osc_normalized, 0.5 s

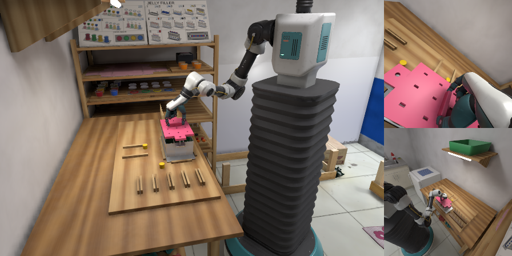R 398 -378 147, 1 1 -100, 84 -54 0, 36, tips 14 11 124, 15 80 125, 6 45 63, -10 43 56, -21 39 53. Base. Camera 1171 526 630, -64 -66 -39, -71 70 -2

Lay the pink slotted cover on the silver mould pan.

[0.000, 0.002, -0.069, 0.000, 0.000, 0.000, 0.56, 0.000, 0.000, 0.000, 0.000, 0.000, 0.000, 0.000, 0.000, 0.000, 0.000, 0.000, 0.000, 0.000, 0.000, 0.000, 0.000, 0.000, 0.000]
